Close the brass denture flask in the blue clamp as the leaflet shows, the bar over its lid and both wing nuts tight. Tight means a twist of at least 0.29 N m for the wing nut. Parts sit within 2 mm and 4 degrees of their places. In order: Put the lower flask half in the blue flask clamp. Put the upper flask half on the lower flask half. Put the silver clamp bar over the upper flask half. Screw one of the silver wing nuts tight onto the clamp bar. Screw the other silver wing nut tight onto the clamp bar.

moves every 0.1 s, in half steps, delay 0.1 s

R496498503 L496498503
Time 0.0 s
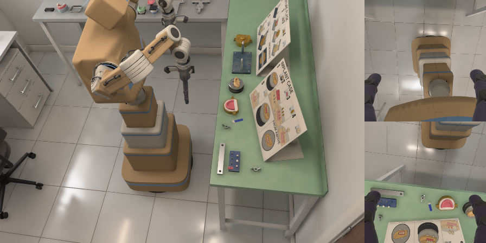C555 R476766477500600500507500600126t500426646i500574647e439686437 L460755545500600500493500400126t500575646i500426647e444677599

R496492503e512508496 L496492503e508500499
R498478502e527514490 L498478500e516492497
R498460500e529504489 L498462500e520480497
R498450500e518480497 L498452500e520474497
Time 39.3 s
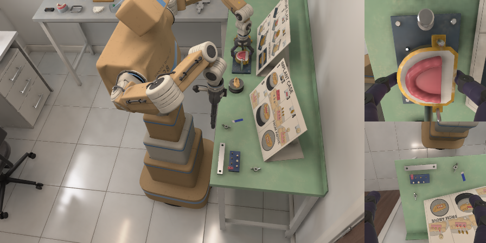C555 R506753434500600500525500597126t500426646i500574647e466679398 L551835587500600500599501485073t500547646i500457647e516729610

L496498499
hold
hold
L498500498
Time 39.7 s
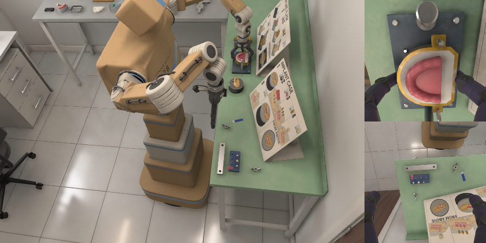C555 R506753434500600500525500597126t500426646i500574647e465679398 L550836587500600500599500485073t500547646i500457647e516729610

L498506498498498500500
L498510498
L498508498
hold
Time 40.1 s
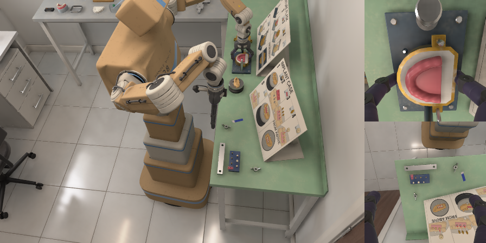C555 R506753434500600500525500597126t500426646i500574647e466679398 L551839587500600499599500486073t500547646i500457647e516731609

hold
L498498498t500474496i500537491
Lt500491500i500513499
Lt500501500i500499500
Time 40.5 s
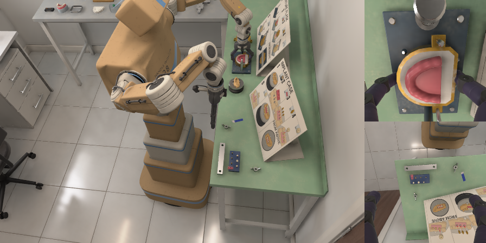C555 R506753434500600500525500597126t500426646i500574647e466679398 L550840587500600499599500486074t500547646i500456647e516732609

Lt500503500i500497500
Lt500505500i500496500
Lt500508500i500491500
Lt500506500
Lt500502500i500495500
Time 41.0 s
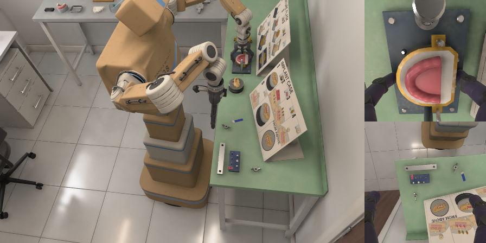C555 R506753434500600500525500597126t500426646i500574647e466679398 L550840587500600499599500486087t500554646i500450647e516732609

hold
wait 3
L498492498
L496472499
L496448499
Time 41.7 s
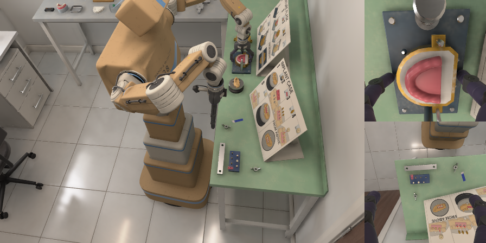C555 R506753434500600500525500597126t500426646i500574647e466679398 L550839587500600499599500486091t500554646i500447647e516730610

L496420501
L498400500
L500390512502488500500
L501402528502472502500
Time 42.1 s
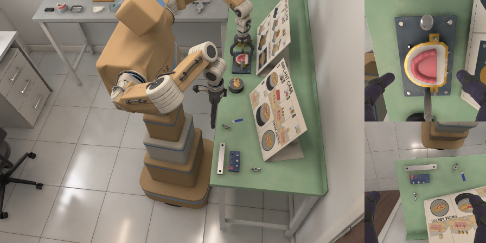C555 R506753434500600500525500597126t500426646i500574647e466679398 L551822588501600499599499487091t500554646i500447647e512721616

L506434552500452502500
L509466569500434502500
L511492579500426502500
L509504582500424502500e491504509
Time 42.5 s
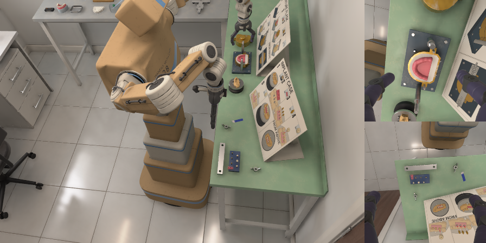C555 R506753434500600500525500597126t500426646i500574647e466679398 L552811599500600499597500524091t500554646i500447647e508719621

L509506580502424500500
L511504579502424500500
L509508582502424500500
L510514575502430500500
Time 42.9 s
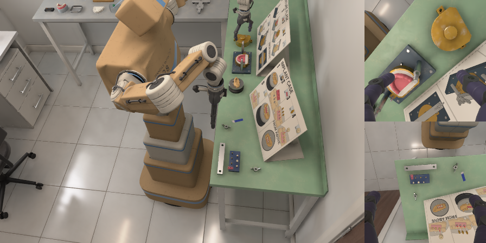C555 R506753434500600500525500597126t500426646i500574647e466679398 L555813616499600499570501571091t500554646i500447647e506721623

L509532571502434498500
L507548556502446498500
L502552536502466500500
L500544512502486500500
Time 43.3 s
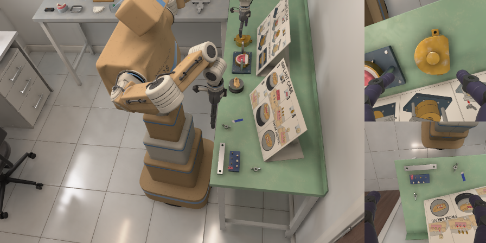C555 R506753434500600500525500597126t500426646i500574647e466679398 L557821630500600499533501595091t500554646i500447647e509728619

L498524500
hold
hold
L498496498500500498500
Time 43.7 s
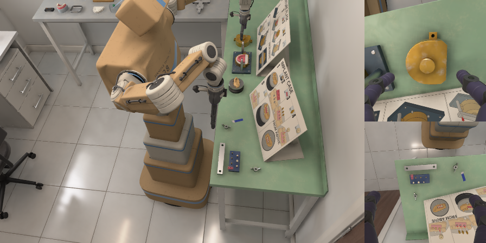C555 R506753434500600500525500597126t500426646i500574647e466679398 L557826631500600500530500595091t500554646i500447647e510730618

L497496496
hold
hold
hold
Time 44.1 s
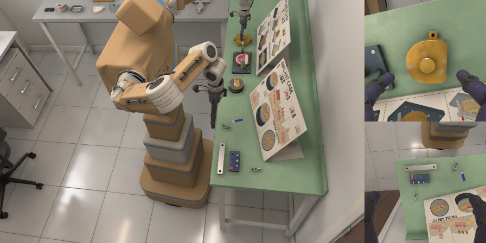C555 R506753434500600500525500597126t500426646i500574647e466679398 L558826631500600500530500595091t500554646i500447647e510730618

hold
L496494499
hold
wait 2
L493516497
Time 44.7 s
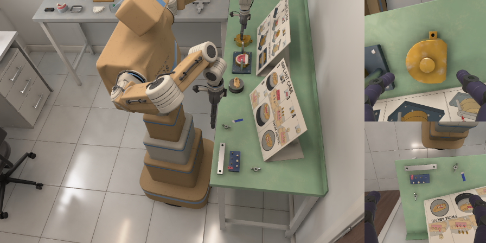C555 R506753434500600500525500597126t500426646i500574647e466679398 L557826631500600500530500595091t500554646i500447647e510730618

L494536499
L496550499
L496552499
L494544499
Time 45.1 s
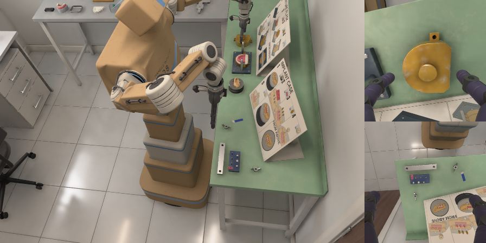C555 R506753434500600500525500597126t500426646i500574647e466679398 L557836631500600500530501595091t500554646i500447647e512737614

L494530499
L496514499
hold
hold
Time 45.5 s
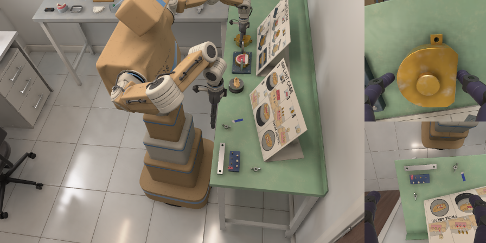C555 R506753434500600500525500597126t500426646i500574647e466679398 L557840631500600500530500595091t500554646i500447647e512741612

hold
Lt500492500i500504500
hold
Lt500494500i500504500
Lt500504500i500504500
Li500504500
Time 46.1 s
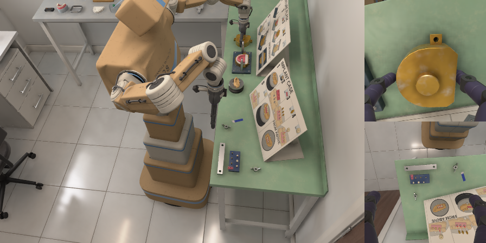C555 R506753434500600500525500597126t500426646i500574647e466679398 L557840631500600500530500595083t500551646i500452647e512740612

Li500505500
Li500505500
Li500505500
Lt500497500i500501500
Lt500489500i500513499
Lt500477498i500529495
Lt500468495i500544488
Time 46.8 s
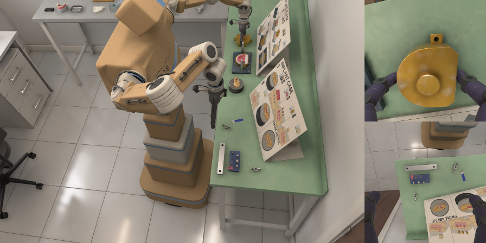C555 R506753434500600500525500597126t500426646i500574647e466679398 L557840631500600500530500595076t500548646i500456647e512740612

Lt500468494i500547486
Lt500466493i500548484
hold
Li500548484
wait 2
L495474497
L495448497
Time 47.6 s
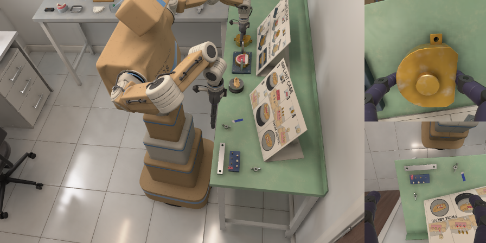C555 R506753434500600500525500597126t500426646i500574647e466679398 L557840631500600500530500595073t500546646i500457647e512739613

L495420497
L493400495500502500500
L494386485500510500500
L494388473500522502500
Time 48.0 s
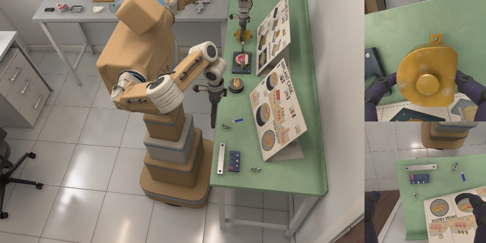C555 R506753434500600500525500597126t500426646i500574647e465679398 L557825631501600500531500595073t500546646i500457647e508727621

L490408453500540502500e492448511
L486436435500556502500e495458505
L486460423500568500500
L485478421498570500500
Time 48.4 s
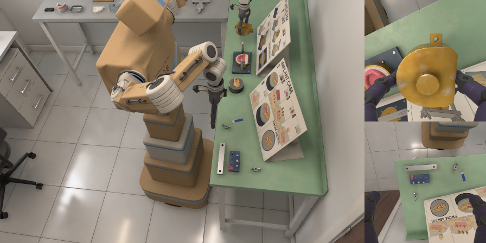C555 R506753434500600500525500597126t500426646i500574647e466679398 L555809621500600501559499580073t500546646i500457647e505719624

L485490421498568502500
L485492421498568500500
L486492423500570500500
L486490423500568500500
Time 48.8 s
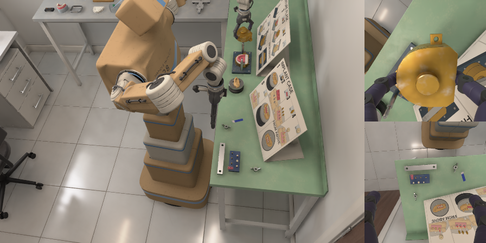C555 R506753434500600500525500597126t500426646i500574647e466679398 L553809605500600500591500542073t500546646i500457647e507718622

L486490423498568500500
L485492432498562500500
L487496445498548500500
L492498463500532500500
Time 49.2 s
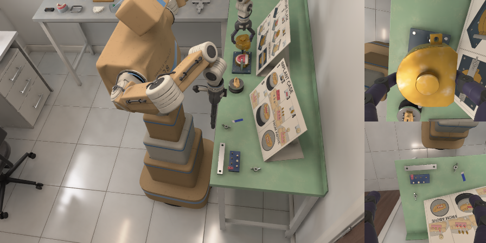C555 R506753434500600500525500597126t500426646i500574647e466679398 L550809590500600500600500496073t500546646i500457647e511717618

L495496481500516500500e512492484
hold
hold
hold
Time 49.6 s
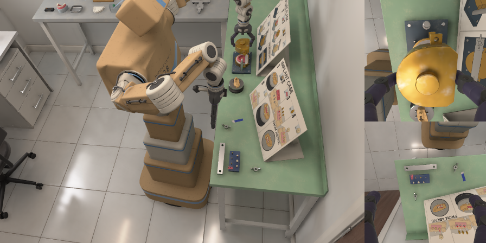C555 R506753434500600500525500597126t500426646i500574647e465679398 L550809587499600500599501485073t500546646i500457647e512716616

L500512498500500498500
L500532498
L498548498
L500552498
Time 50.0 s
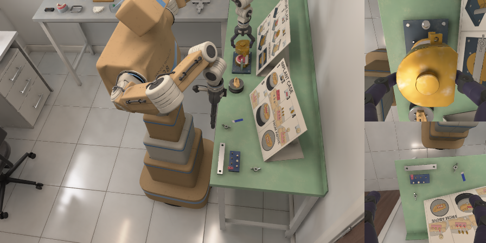C555 R506753434500600500525500597126t500426646i500574647e465679398 L550815587500600500599500485073t500546646i500457647e513719615

L498546498
L496530499
L496510499
hold
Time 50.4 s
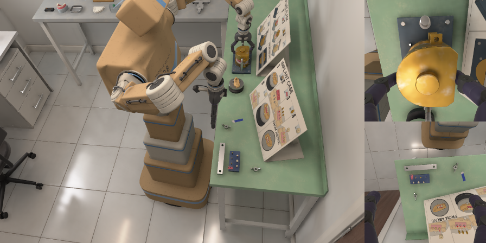C555 R506753434500600500525500597126t500426646i500574647e465679398 L550825587500600500599500485073t500546646i500457647e514724613

hold
hold
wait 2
L498498498
L498506498502498500500
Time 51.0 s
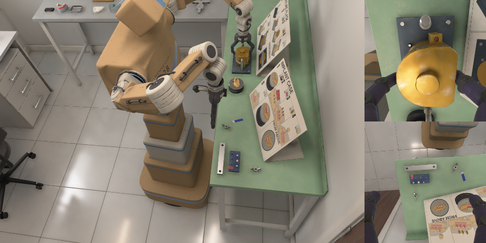C555 R506753434500600500525500597126t500426646i500574647e465679398 L551825587500600500599500485073t500546646i500457647e514724614

L496510499
L496508499
L498508498
L498508498
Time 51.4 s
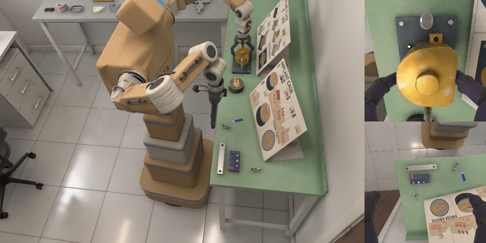C555 R506753434500600500525500597126t500426646i500574647e465679398 L551829587500600501599500486073t500546646i500457647e515726612

L498508498
L498506498
L498500498
hold
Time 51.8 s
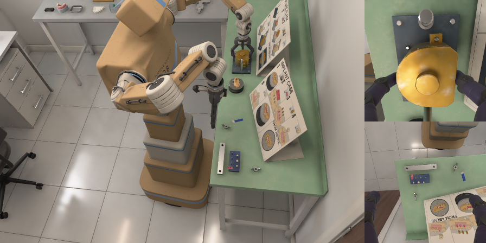C555 R506753434500600500525500597126t500426646i500574647e465679398 L551831587500600501599500486073t500546646i500456646e515727612

hold
L498498498t500483498i500526496
Lt500500501i500500501
Lt500502500i500498500
L496498499t500504500i500497500
Lt500508500i500492500
Lt500508500i500491500
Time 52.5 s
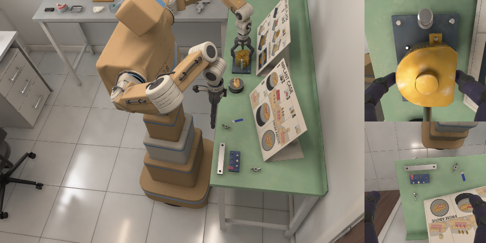C555 R506753434500600500525500597126t500426646i500574647e466679398 L551832587500600501599500486080t500549646i500453647e515727611

Lt500504500i500494500
hold
Lt500499500
Lt500499500
hold
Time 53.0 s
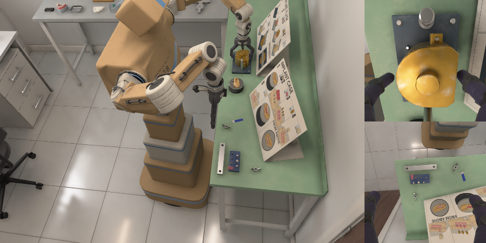C555 R506753434500600500525500597126t500426646i500574647e466679398 L550832587500600501599500486091t500554646i500446647e515727612

hold
L498484498
L498464498
L497438496
L494416491
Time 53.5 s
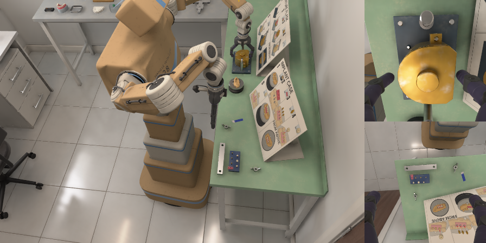C555 R506753434500600500525500597126t500426646i500574647e466679398 L550827587500600501599500486091t500554646i500446647e514724613

L492410475e498454502
L488418451e510456484
L484436428
L480458412
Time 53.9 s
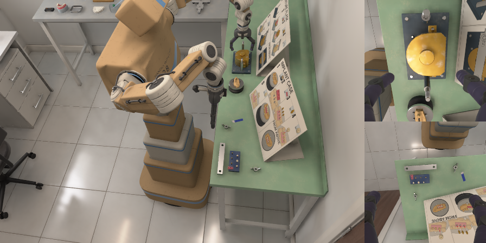C555 R506753434500600500525500597126t500426646i500574647e466679398 L549810580501600500599499486091t500554646i500446647e515716612

L481478420
L484486436498500500500
L487492459
L493496481
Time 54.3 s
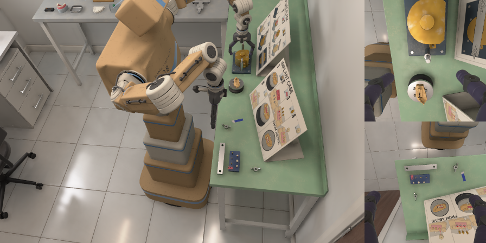C555 R506753433500600500525500597126t500426646i500574647e466679398 L546806565501600500599499486091t500554646i500446647e519714605

hold
hold
hold
hold
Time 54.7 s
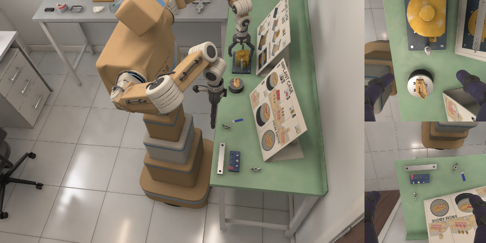C555 R506753434500600500525500597126t500426646i500574647e466679398 L546806564500600500599500486091t500554646i500446647e519714605

hold
L498498500
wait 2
L496496501
hold
B500499500
B500492495
B499480488
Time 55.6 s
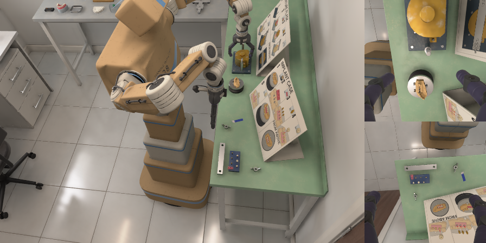C555 R506753434500600500525500597126t500426646i500574647e465679397 L546806564500600500599500486091t500554646i500446647e519715604

B499465479
B498453472
B498445467
B497438463
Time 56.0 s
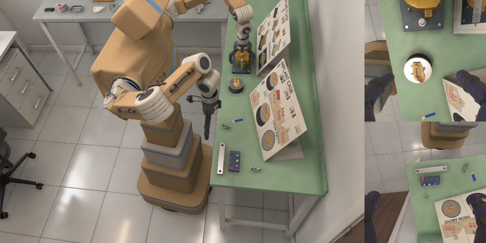C555 R497753413500600500532500595126t500426646i500574647e451679377 L545806541500600500598500480091t500554646i500446647e521714579

B497438462
B497442464
B497448468
B498457475
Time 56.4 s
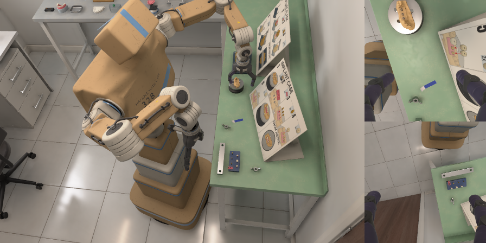C555 R478753383500600500542500591126t500426646i500574647e430679353 L540806505500600500595500469091t500554646i500446647e520715547

B499472483
B500486492
hold
hold
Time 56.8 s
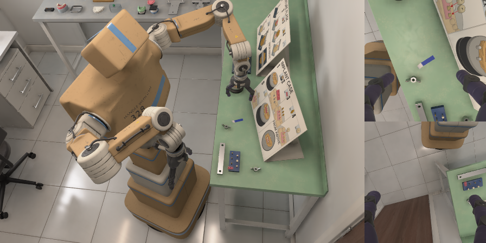C555 R470753371500600500545500589126t500426646i500574647e424679347 L537806491500600500594500466091t500554646i500446647e519715538

L498498500
hold
hold
hold
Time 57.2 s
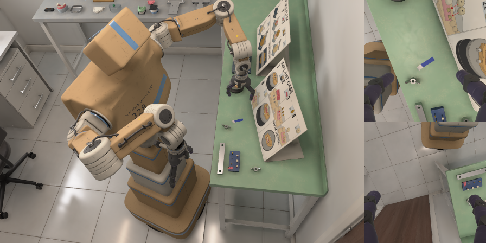C555 R471753372500600500545500589126t500426646i500574647e424679346 L537806491500600500594500466091t500554646i500446647e520715537

hold
hold
L489502480500498500500t500490500i500510500
L476506453500496500500t500489500i500511500
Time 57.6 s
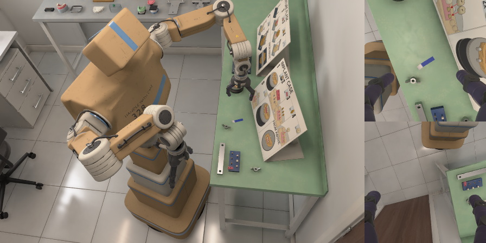C555 R471753372500600500545500589126t500426646i500574647e424679346 L537806491500600500594500466091t500554646i500446647e520715536

L464510425500494500500t500490500i500511500
L457512410500492500500t500494500i500511500
L453516400500492500500i500512500
L453516400500492500500t500496500i500512500
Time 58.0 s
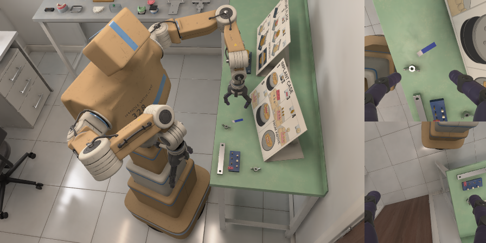C555 R471753372500600500545500589126t500426646i500574647e424679346 L530809475500600500596500470066t500542646i500460647e523718521

L453516398500490498500t500491500i500512500
L454516402500490498500t500489500i500505500
L454516402498492500500t500489500i500505500e484512399
L454516402498492500500t500493499i500513497e473502397
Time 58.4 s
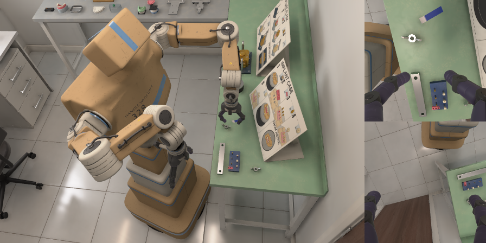C555 R471753372500600500545500589126t500426646i500574647e424679346 L521813454500600500597500477045t500532646i500471647e521721499

L454518402498492498500t500496500i500502500e465506396
L454524402498492498500t500491498i500512497e455518400
L463538419500492500500t500499500i500496501
L470554438500494500500t500501500
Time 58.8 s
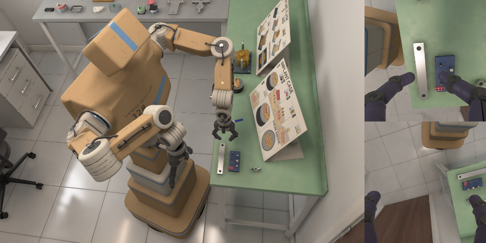C555 R471753372500600500545500589126t500426646i500574647e424679346 L512819433500600500598500482028t500524645i500479645e512725479

L482554464
L492544489498498498500
L498526500i500498500
hold
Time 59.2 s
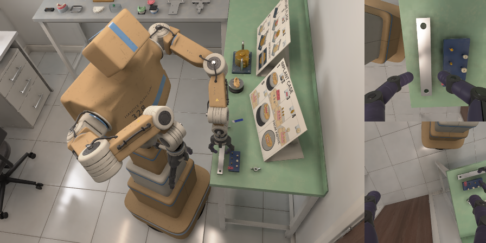C555 R471753372500600500545500589126t500426646i500574647e424679346 L509829426500600501599500485035t500526646i500475647e507732473

hold
hold
hold
L499498504
L501498506
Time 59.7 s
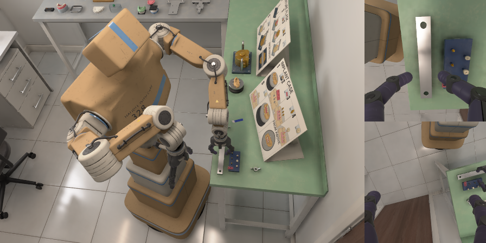C555 R471753372500600500545500589126t500426646i500574647e424679346 L509830426500600500599500485036t500527646i500473646e507732473

hold
hold
hold
L496516503t500498500i500503499
L496536503t500494499i500510498
